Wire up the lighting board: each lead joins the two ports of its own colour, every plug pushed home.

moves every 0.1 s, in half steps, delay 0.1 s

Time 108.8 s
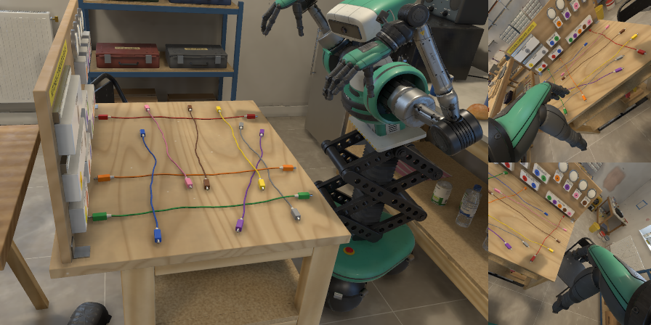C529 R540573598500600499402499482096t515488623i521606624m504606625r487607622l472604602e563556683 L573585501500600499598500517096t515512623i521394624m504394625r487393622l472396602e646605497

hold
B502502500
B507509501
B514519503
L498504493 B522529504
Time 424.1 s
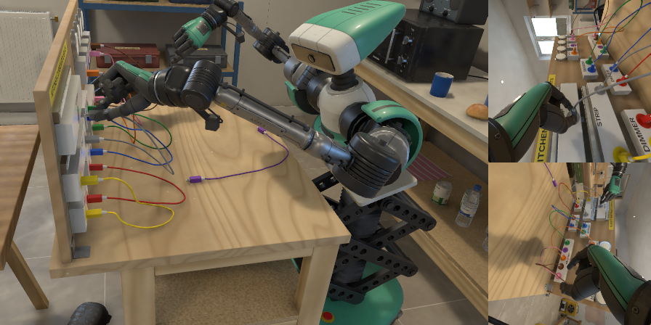C529 R459593571430571508490500401018t515524624i516570626m506543574r490540566l479539560e533598652 L443579430418556487533526409001t515465624i516443625m507455563r490457556l478458551e563590419

L488500496501522498500
L488500496
L488500496
L489502494
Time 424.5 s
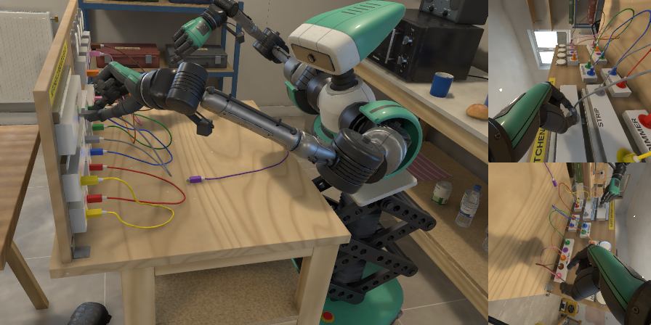C529 R458593571430571508490500401018t515524624i516570626m506543574r490540566l479539560e533598652 L440580430418557495524527407001t515465624i516443625m507455563r490457556l478458551e557590423

L492504494
hold
hold
hold
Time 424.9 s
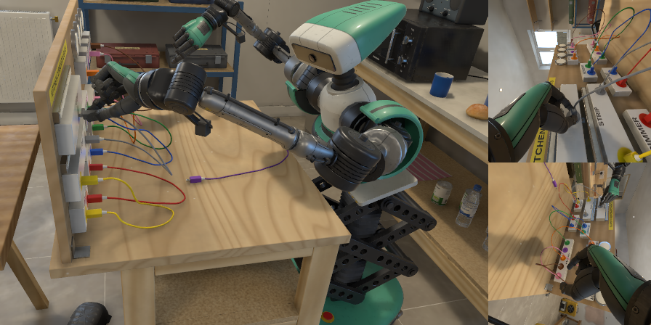C529 R459593571430571508490500401018t515524624i516570626m506543574r490540566l479539560e533598652 L440580430418557495524527407001t515465624i516443625m507455563r490457556l478458551e556590423

hold
hold
L491504493t503474489i505526488r500500501
L487506490t505467484i507533482
L484508488t505466483i507534481
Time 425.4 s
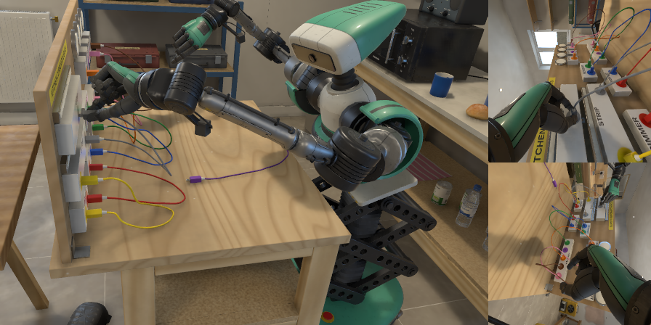C529 R459593571430571508490500401018t515524624i516570626m506543574r490540566l479539560e533598652 L440580430418557495524527407001t515464624i516443625m507455563r490457556l478458551e556590423

L483510487r500500499
L481510485
L479512484
hold
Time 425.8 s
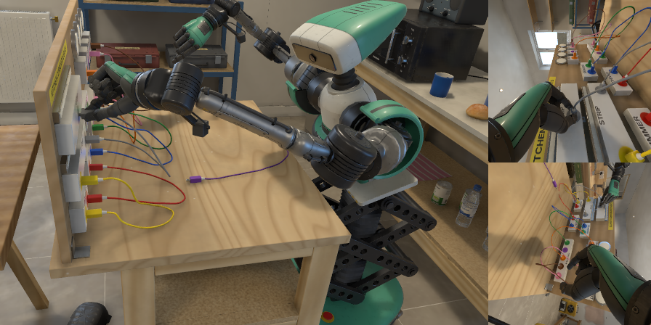C529 R459593571429570507490500401018t515524624i516570626m506543574r490540566l479539560e533598652 L439579429418556496523527406000t516463624i517443625m507455563r490457556l478458551e553590425

L483514487498496499500
hold
hold
L492506494t502475489i504527487
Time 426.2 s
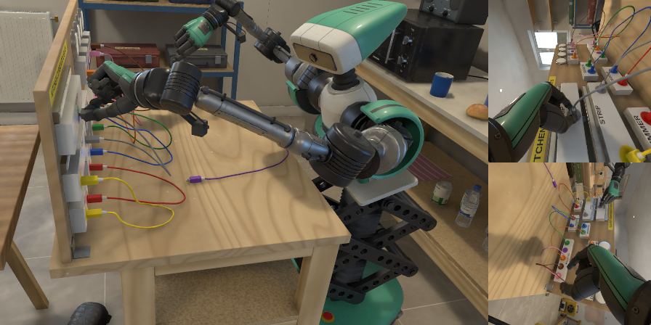C529 R459593571429570507490500401018t515524624i516570626m506543574r490540566l479539560e533598652 L439579429418557496523526406000t517463624i517442625m507455563r490457556l478458551e553590426

L500500500t500491497i501510497e515494491
L500500500t500501500i500499500e512492491
L503500500t500501500i499499500
L508502503t501501500i500498500
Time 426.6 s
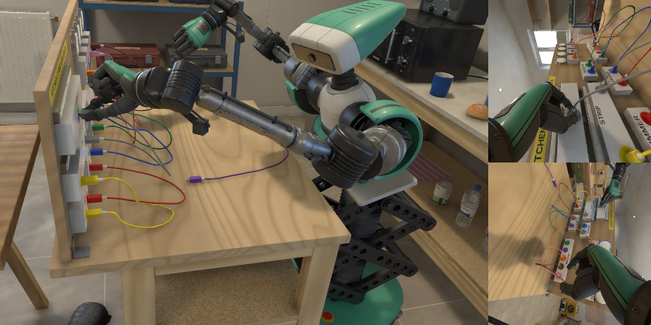C529 R458593571430571508490500401018t515524624i516570626m506543574r490540566l479539560e533598652 L439579429418557495524526406002t516465624i517441626m507455563r490457556l478458551e555589424

L518502509t501502500i500498500
L526504512t500505500i499495500m500500502r500501501l500501501
L527506514t499509500i499493499m500499504r500501502l500500503
L518504509t499507500m500500505r500502506l500501503
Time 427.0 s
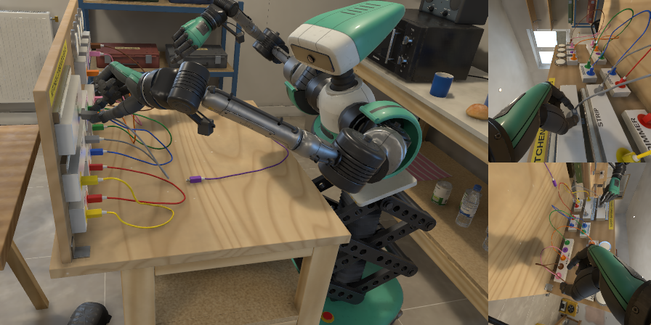C529 R458593571430571508490500401018t515524624i516570626m506543574r490540566l479539560e533598652 L442580430418557494525526407006t517468624i516438626m507455563r490457556l478458551e559590421

Lt499504500m500502508r500501504l501502506
L500500500r500503504
Lm499500503r500502504l500500503
Lm499500502l500500502
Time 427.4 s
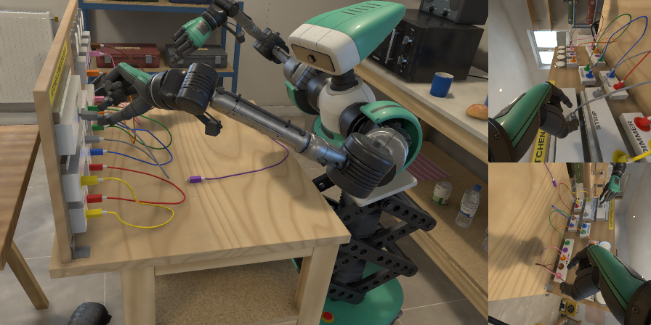C529 R458593571430571508490500401018t515524624i516570626m506543574r490540566l479539560e533598652 L444580431418557494525526407015t515474624i515432625m507457572r490460562l478461557e562591420

Lm500500502
Lm500500502r500499501
Lr500499501l501500501
Lm500500501r500499501
Lt500496500i500503500r500499501l501501501
L499500502
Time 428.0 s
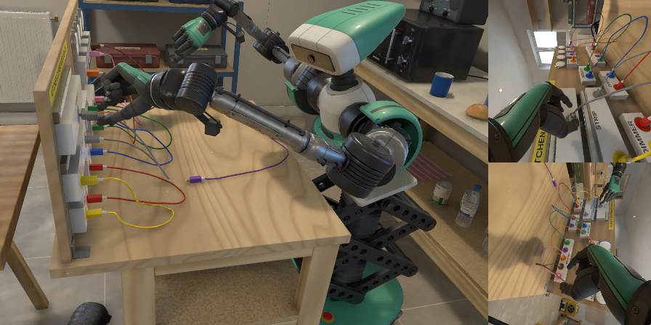C529 R458593571430571508490500401018t515524624i516570626m506543574r490540566l479539560e533598652 L444580431418557494524526407015t515474624i516432625m506456574r490460565l479460559e562591420

Li500503500r500500501
Lt500497500i500503500
L500500500t500497500i500503500
Li500504500
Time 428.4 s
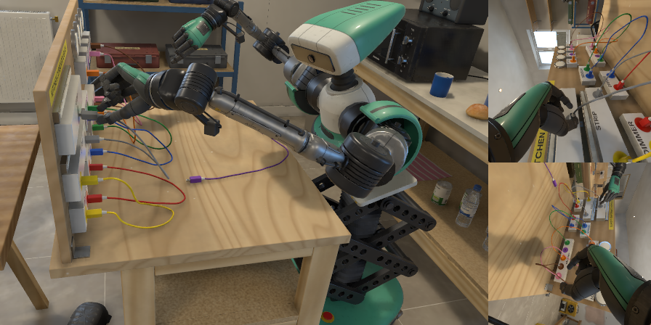C529 R458593571430571508490500401018t515524624i516570626m506543574r490540566l479539560e533598652 L444580432418557494524526407009t516470624i516436625m506457574r490460566l479461560e561591420

Lt500497500i500504500
Lt499497500i500504500
Lt499497500i500504500
Lt499497500i500504500
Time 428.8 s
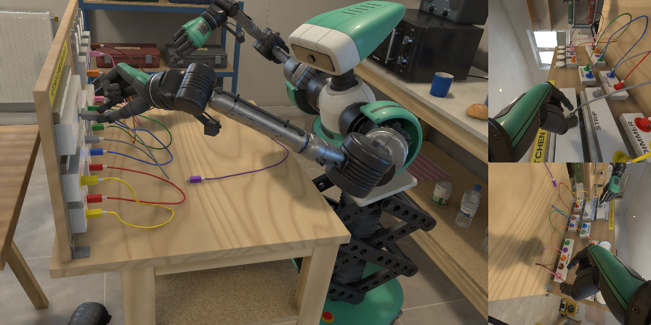C529 R458593571430571508490500401018t515524624i516570626m506543574r490540566l479539560e533598652 L444581432418557494524526407003t515466624i516440625m506457574r490460566l479461560e561591420

Lt500497500i500504500
Lt500502500i501504500
Li501504500
Li501505500
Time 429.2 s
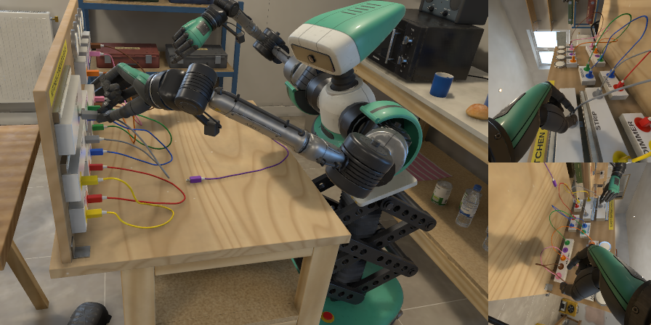C529 R458593571430571508490500401018t515524624i516570626m506543574r490540566l479539560e533598652 L444581432418557494524526407000t515466624i517445625m506457574r490460566l479461560e561591420

Lt499500500i500504500
Lt501487496i502511495m500500499r500499499l500499499
Lt502477492i503519490m500500497r500500497l500500497
L498496499t502483495i503514494l501500497
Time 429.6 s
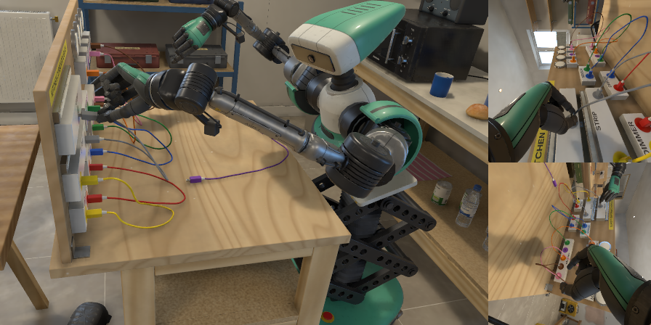C529 R459593571430571508490500401018t515524624i516570626m506543574r490540566l479539560e533598652 L444580432418557494524526407000t515465624i517449625m506457574r490460566l479461559e561591420

L497492498m500500497r500500497l501500497
L493494499i500514494m500500497r500500497l501499497
L490498500m500500497r500500497
L490502500t500482494i499517492m500500497r500500497l500500498
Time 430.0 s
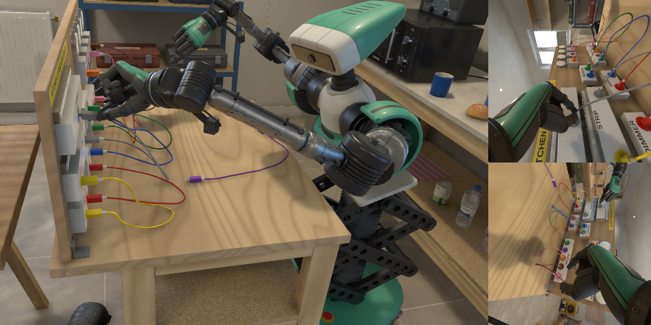C529 R459593571429571508490500401018t515524624i516570626m506543574r490540566l479539560e533598652 L443579431418557494524526407000t517463624i518449625m506457569r490460561l479460555e560590421

Lt500483494i502516493m500500497r500500497l500500498
Lt499489496i502509496m500500497r500499498
Lt499494498i501505498m500499499l500499499
Lm500500501r500499501l500500501
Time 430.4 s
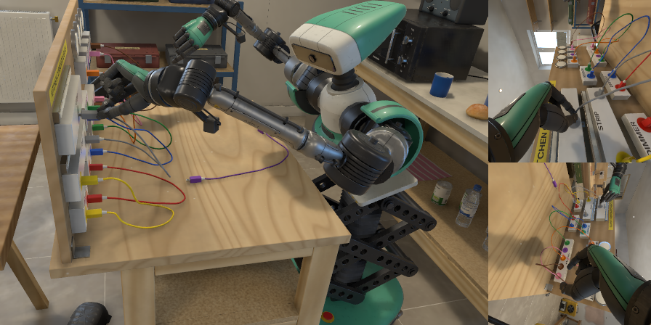C529 R459593571429571508490500401018t515524624i516570626m506543574r490540566l479539560e533598652 L443579432418557495524526407000t517463624i517450625m506456566r490460559l479460553e560590421

Lm500500503r500499503l500500502
Ll500500503
L491504495m500500502
L492502494
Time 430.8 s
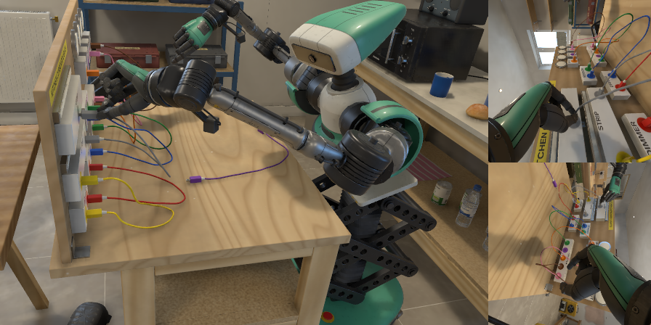C529 R459593571429571508490500401018t515524624i516570626m506543574r490540566l479539560e533598652 L443579432418557495524526407000t518463624i517450625m506456569r490459561l478460555e560590421

L489502491
L485504491
L482506491
L479508491
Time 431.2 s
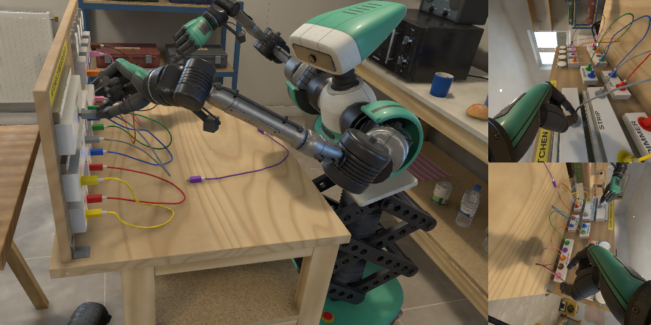C529 R459593571429570508490500401018t515524624i516570626m506543574r490540566l479539560e533598652 L443578431418557495524526406000t518463624i517450625m506456569r490459562l478460556e559590421

L477510490
L476512489
L477514490
Lt498492498i501505498m500500501r500501501
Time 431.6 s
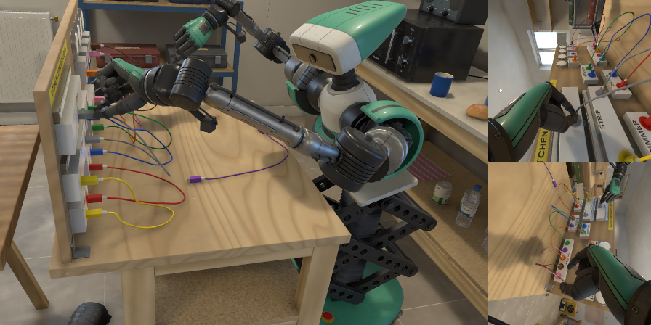C529 R459593571429570508490500401018t515524624i516570626m506543574r490540566l479539560e533598652 L442579431418557495524526406000t518464624i517450624m506456569r490459562l478460556e558590422

Lt498490497i501507497r500501500
hold
Lt498488496i501509496m500500499r499500499l501500499
Lt498487496i501510496
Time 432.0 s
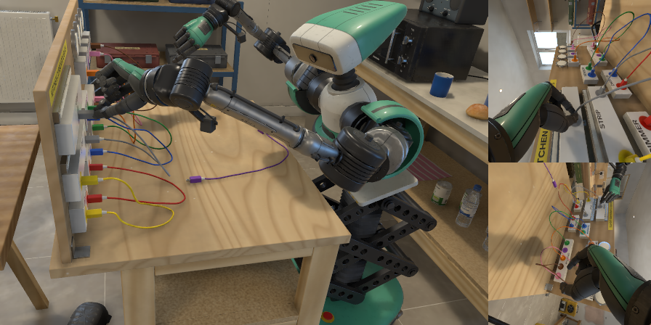C529 R459593571429570508490500401018t515524624i516570626m506543574r490540566l479539560e533598652 L442578431418557495524526406000t518463624i517450624m506456570r490460562l478460556e558590422

R495504494 L486508492t498488496
R499508479500498500500 L492504497t498496498i500501499m500500501r500500501l500501501
R505514458500496500500e492486491 L500500500t498507500i499488501m500500504r500500502l500501503
R513522431500494500500 Lt497513500i498481501m500500505r500499503l501502503
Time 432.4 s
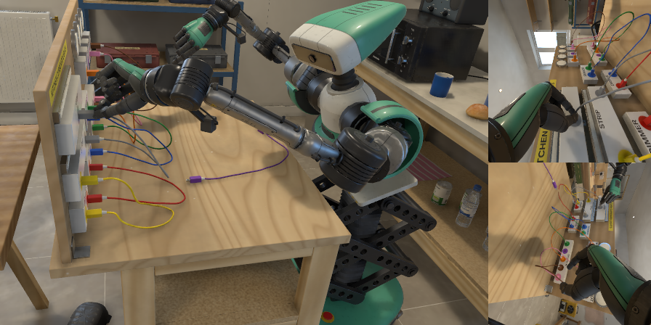C529 R460594567429570507491500400018t515524624i516570626m506543574r490540566l479539560e532597651 L442579431418557495524526407000t517464624i517449624m506456571r490460562l479461557e559590422

R524526410500492500500 L502496501t498514501i498479501r500499503l500501502
R530532396500490500500 L512492504t499511500i499487500r500500502l500500502
R533532392500490503500 L528484506t500504500i500496500e523492487
R533534389500490503500 L548476507r500501501e542488479
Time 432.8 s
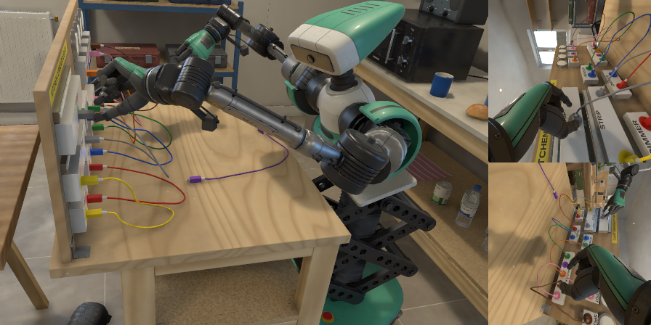C529 R464600551429570503496500400018t515524624i516570626m506543574r490540566l479539560e527594647 L443578431418557494524526407019t515477624i515429625m506456574r490459565l478461559e559590421

R533534389499490502500 L565470510t500499500
R533536389500490500500e449470438 L582470515
R533534389499490502500e451468426 L591474520
R530532389499490502500 L596476523501502498500
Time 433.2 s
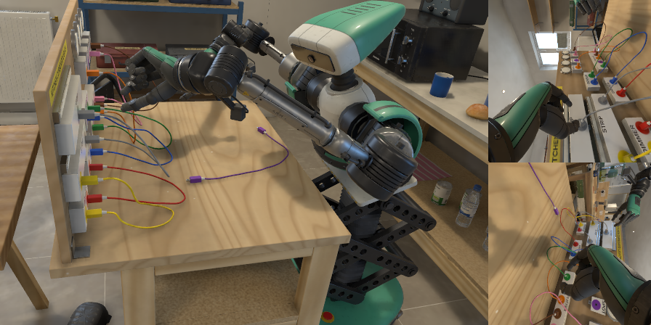C529 R471607525428570499503501400018t515524624i516570626m506543574r490540566l479539560e514586632 L459572435418556494525526407019t515477624i515430625m506456574r490460566l478461560e574589415

R530532389499490502500 L591482523
R530534389499490502500 L569488518
R530534389499490502500e461488404 L546492513
R529534391499490502500e468490404
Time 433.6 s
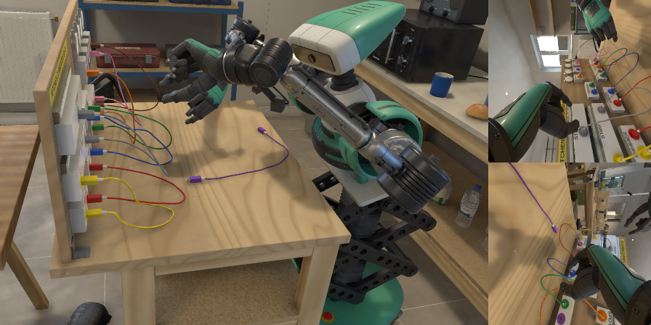C529 R477614503428569494509501400018t515524624i516570626m506543574r490540566l479539560e505583613 L474569438418557494524526407018t515476624i515430625m506456574r490460566l478461560e585592411

R530534392499490502500e476490398 L506498502
R530534392499490502500 L500500500
R528534398499488502500
R523538414498484503500
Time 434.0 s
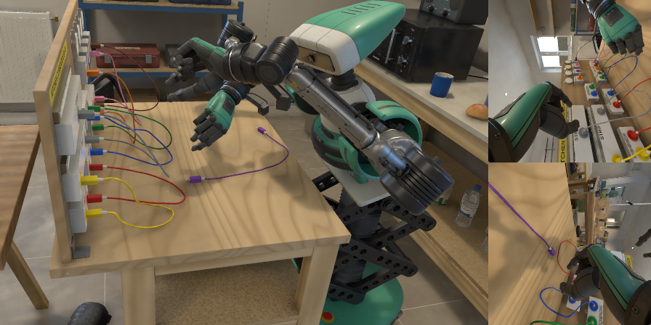C529 R483621481428569489516501401018t515524624i516570626m506543574r490540566l479539560e501583593 L475569439418557495524526407018t515476624i515430625m506456574r490460566l478461560e585592411

R516540437498482503500
R509534466498482503500
R503524487499486502500
R501512498499492502500
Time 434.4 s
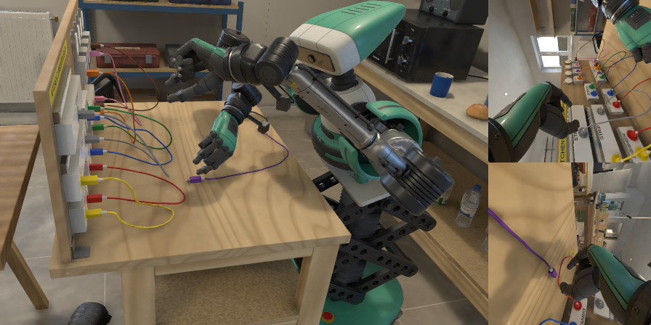C529 R485627471429567481526500404018t515524624i516570626m506543574r490540566l479539560e499587587 L475569438418557495524526407018t515476624i515430625m506456574r490460566l478461560e585592411

hold
hold
hold
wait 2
R498518503500496500500t500501500i499498500
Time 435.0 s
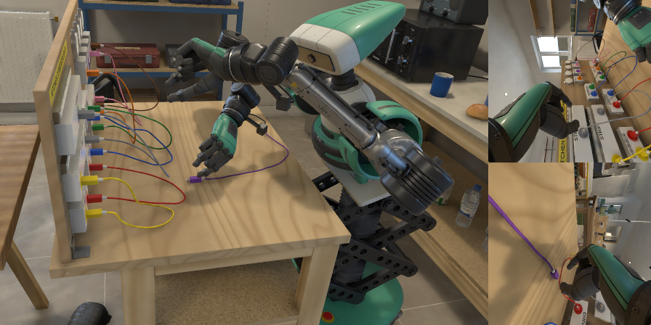C529 R486629471429567479529500404018t515524624i516570626m506543574r490540566l479539560e499588587 L475569439418557495524526407018t515476624i515430625m506456574r490460566l478461560e585592411

R496534505t500505500i499494500e496512505
R498538503502496501500
R500524500t500505500i500493500
R500512500t500505500i501493500
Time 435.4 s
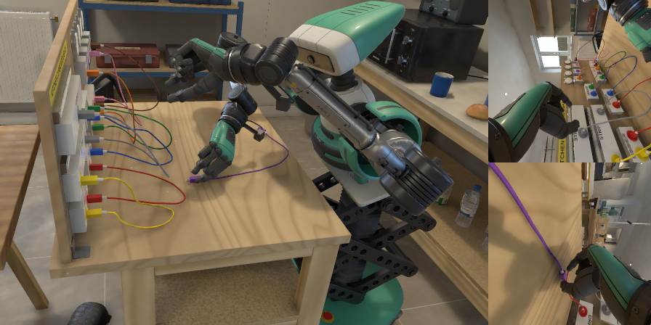C529 R485634472429567478531501405011t515528624i515565626m506543574r490540566l479539560e498590588 L475569439418557495524526407018t515476624i515430625m506456574r490460566l478461560e585592411

R502506501t500504500i501493500
Rt500504500i501493500
R500500500t500504500i501493500
Rt500505500
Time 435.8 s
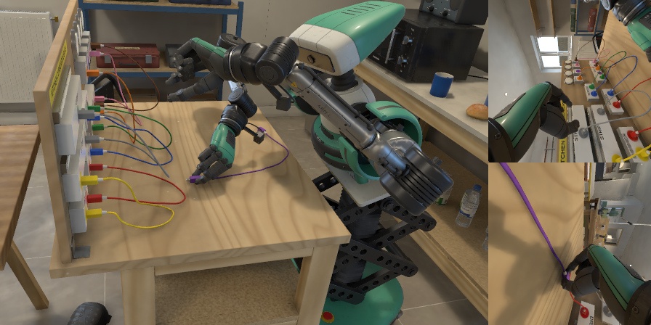C529 R485636472429567477531501405004t515532625i516559626m506543574r490540566l479539560e498591588 L475569439418557495524526407018t515476624i515430625m506456574r490460566l478461560e585592411

Rt500506498i501492497l500500499
Rt501512496i502487495m500500497r500500497l500500497
Rt501509497i502491496l501500497
Rm500500497r500500497
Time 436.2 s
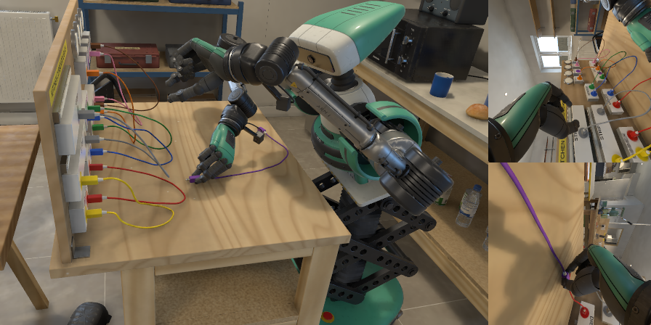C529 R485636472429567477531501405002t515533624i516556626m506543572r490540564l479539557e498591588 L475569439418557495524526407018t515476624i515430625m506456574r490460566l478461560e585592411

Ri501492497m500500497r500500497l501501497
Rm500500497
R502494501 L504504501498498499500
R500486500m500500497r500500497l500500498 L510514503497494498500
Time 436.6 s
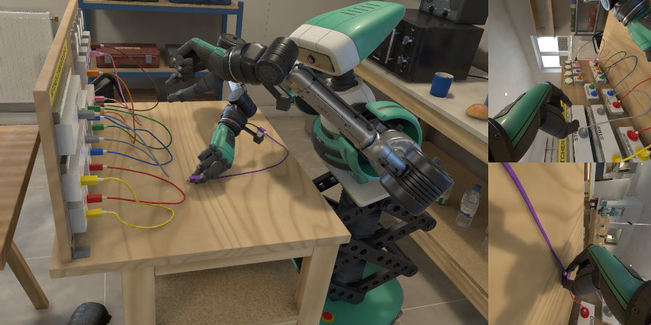C529 R485635472429567478531501405002t515533624i516557626m506544569r490540561l479540555e498591588 L475569439418557494525526407018t515476624i515430625m506456574r490460566l478461560e585592411

R498470503 L524528506493488492500
R491456511500502500500 L537546508490482487500
R483442525m500500497r499501498l500501498 L545558510486476482500
R475430536500504500500 L550566511486472479500e544508496
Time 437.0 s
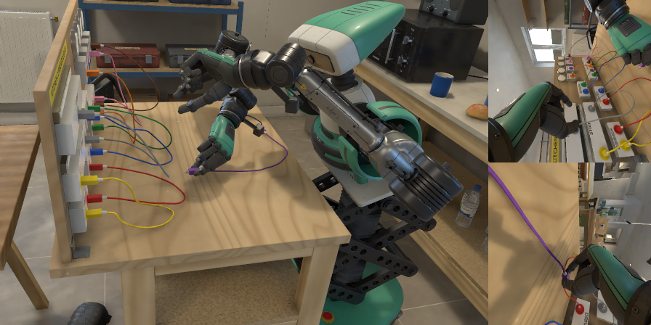C529 R484629473429567478530501405002t515533624i516557626m506544567r491540558l479540553e499589589 L480576439423561484535519408018t515476624i515430625m506456574r490460566l478461560e590594410

R465422549 L551566512486472479500
R455418561m500501498r500502499l500501499 L550564511487474480500
R451420570500502500500e520478566 L541556509489478481500
R447420572 L528540506493484487500
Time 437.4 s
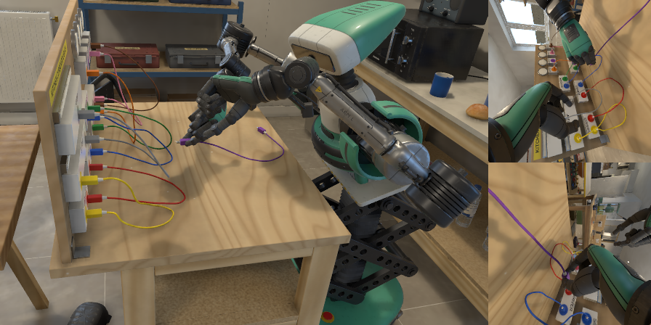C529 R475612486429567479529501404003t515533624i516557626m506545564r490542557l478541551e502583602 L491591441438569463555504417018t515476624i515430625m506456574r490460566l478461560e598597409

R447424572500502500500 L518522503496490492500
R448434574500502500500 L509508502498496496500
R450454575
R453478577500502500500e515514552
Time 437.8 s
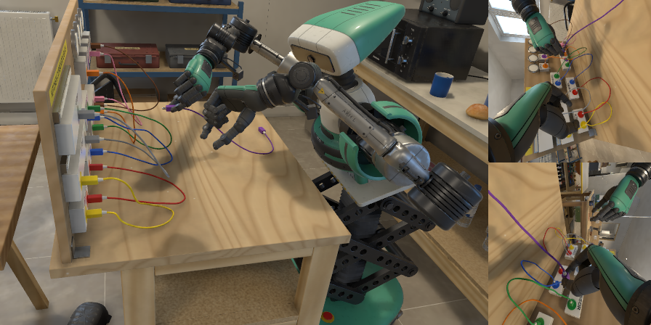C529 R465599500428567479528501404003t515533624i516557626m506545563r490542556l478542551e505583613 L494594441443571459559500419018t515476624i515430625m506456574r490460566l478461560e599598409

R453508580e518522559
R456534583500502500500 L500500500
R453556580
R451568573
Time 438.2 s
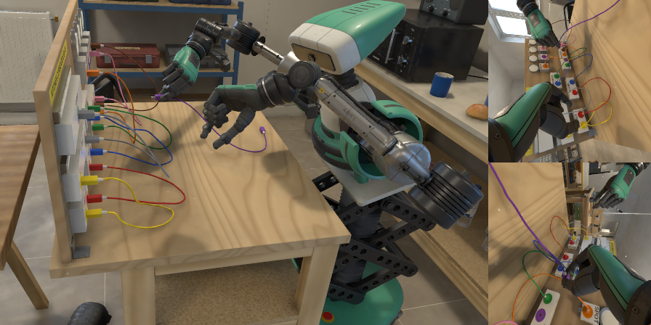C529 R457602515428567480527500404003t515533624i516557626m506545563r490542556l478542551e508587622 L494594441443571459559500419018t515476624i515430625m506456574r490460566l478461560e599597409

R442568559
R435562541
R430552522e492522497
R426542504500502500500e480514474
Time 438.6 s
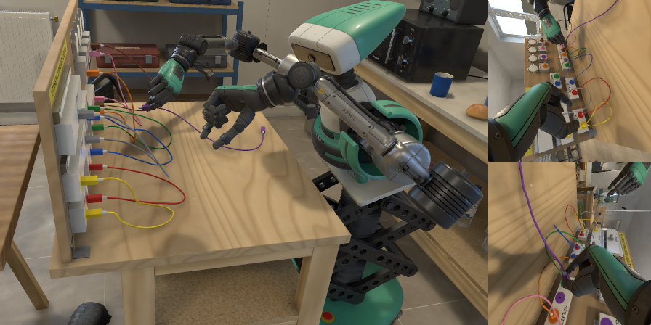C529 R443617526428567480527500404003t515533624i516557626m506545563r490542556l478542551e509597629 L494594441443571459559500419018t515476624i515430625m506456574r490460566l478461560e599597409

R425530492e474510462
R425520485t502509497e471510455
R434512484t502511496i502489496
R444510484t502513496i502487496
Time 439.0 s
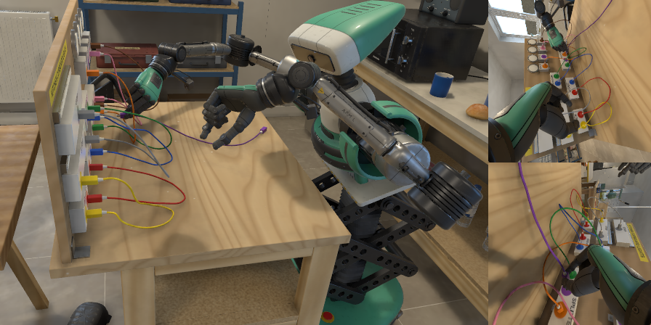C529 R428622523428567481526500404002t516533624i516557626m506545563r490542556l478542551e504599621 L494594441443571459559500419018t515476624i515430625m506456574r490460566l478461560e599597409

R457506487t502514495i503486494r500501499
R469504491t501512496i502487495m500500499
R484500495t501508498i501492497
R494500498
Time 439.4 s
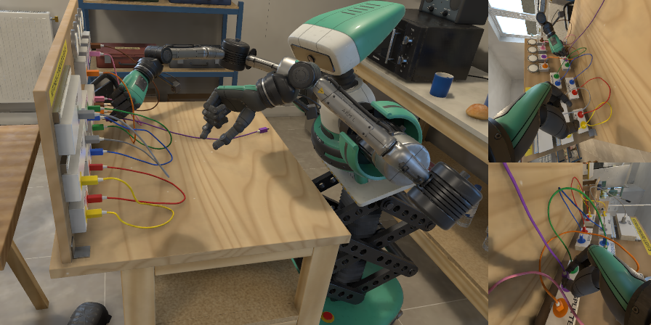C529 R421623521428567481526500404002t516533624i516556626m506545563r490543556l478542551e501601615 L493594441443571459559500419018t515476624i515430625m506456574r490460566l478461560e599597409

hold
hold
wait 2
R491500498
R482500497
